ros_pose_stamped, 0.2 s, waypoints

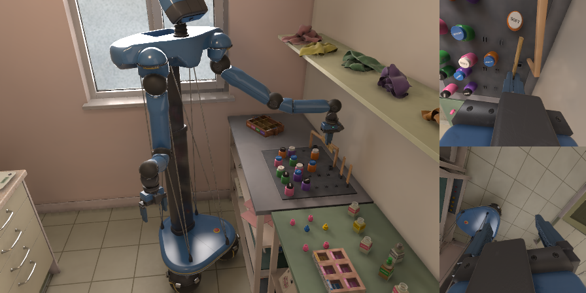R 337 -471 991, 5 -5 -100, 0 -100 5, 94. L 620 536 1043, 0 0 -100, 64 77 0, 3. Base. Camera 1309 -1026 1947, -61 61 -50, 71 70 -2
right_pose: {position: {x: 0.3366, y: -0.4710, z: 0.9913}, orientation: {x: 0.999, y: 0.000, z: 0.025, w: 0.024}}
right_gripper: {position: 0.0940}
left_pose: {position: {x: 0.6205, y: 0.5356, z: 1.0427}, orientation: {x: -0.342, y: -0.940, z: 0.001, w: 0.002}}
left_gripper: {position: 0.0029}
base: {forward: 0.0000, left: 0.0000, turn_left: 0.000}

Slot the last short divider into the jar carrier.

right_pose: {position: {x: 0.3359, y: -0.4704, z: 0.9920}, orientation: {x: 0.999, y: 0.000, z: 0.025, w: 0.024}}
left_pose: {position: {x: 0.6032, y: 0.5415, z: 1.0403}, orientation: {x: -0.342, y: -0.940, z: 0.002, w: 0.001}}
left_gripper: {position: 0.0000}
base: {forward: 0.0000, left: 0.0001, turn_left: 0.000}
